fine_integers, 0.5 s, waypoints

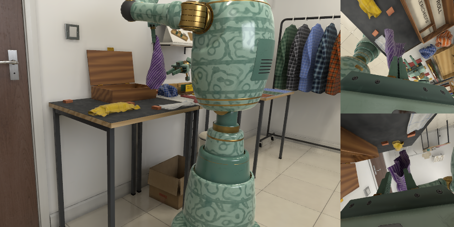R 479 -134 978, -2 96 -29, -100 -2 0, 34. L 486 15 1162, -3 -13 -99, 66 -74 8, 2. Base. Camera -597 1108 1094, 64 -74 -22, -75 -66 4
47916,-13364,97807,-14347,14066,10669,3379,48571,1480,116153,28301,10696,-1139,181,0,0,0

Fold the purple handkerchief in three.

47607,-13534,97937,-14348,13969,10786,3379,48350,1789,115957,29604,7011,-933,297,3,-9,1
